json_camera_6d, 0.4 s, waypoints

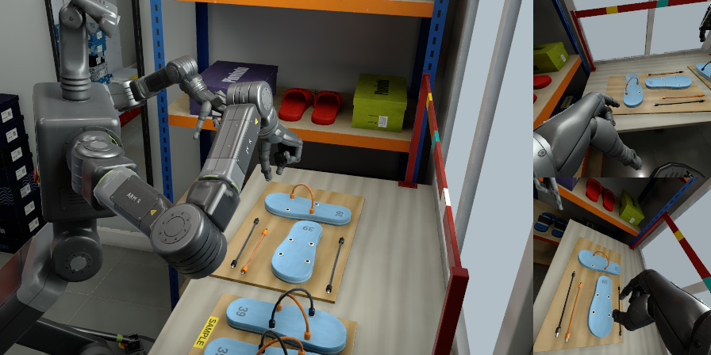R 17 -12 1149, -3 89 46, 64 -34 69, 11, tips 15 29 124, 15 65 125, 6 44 74, -10 40 66, -21 39 60. L -145 -119 1496, -2 100 -5, -100 -2 -3, 72, tips 15 12 123, 15 -105 124, 6 -43 74, -10 -40 66, -22 -39 59. Base. Camera 766, 3 -89 -45
{"right": {"position": [0.017, -0.012, 1.149], "rotation": [-0.771, -0.312, 0.555, 0.636, -0.336, 0.695], "gripper": 0.011, "thumb": [0.015, 0.029, 0.124], "index": [0.015, 0.065, 0.125], "middle": [0.006, 0.044, 0.074], "ring": [-0.010, 0.040, 0.066], "little": [-0.021, 0.039, 0.060]}, "left": {"position": [-0.145, -0.119, 1.496], "rotation": [0.030, -0.049, -0.998, -0.999, -0.020, -0.029], "gripper": 0.072, "thumb": [0.015, 0.012, 0.123], "index": [0.015, -0.105, 0.124], "middle": [0.006, -0.043, 0.074], "ring": [-0.010, -0.040, 0.066], "little": [-0.022, -0.039, 0.059]}, "base": [0.000, 0.000, 0.000]}

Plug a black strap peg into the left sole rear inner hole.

{"right": {"position": [0.017, -0.013, 1.151], "rotation": [-0.771, -0.312, 0.555, 0.636, -0.336, 0.695], "gripper": 0.011, "thumb": [0.015, 0.029, 0.124], "index": [0.015, 0.065, 0.125], "middle": [0.006, 0.044, 0.074], "ring": [-0.010, 0.040, 0.066], "little": [-0.021, 0.039, 0.059]}, "left": {"position": [-0.145, -0.119, 1.497], "rotation": [0.031, -0.050, -0.998, -0.999, -0.021, -0.030], "gripper": 0.072, "thumb": [0.015, 0.012, 0.123], "index": [0.015, -0.106, 0.124], "middle": [0.006, -0.043, 0.074], "ring": [-0.010, -0.040, 0.067], "little": [-0.021, -0.039, 0.059]}, "base": [-0.002, -0.003, -0.039]}
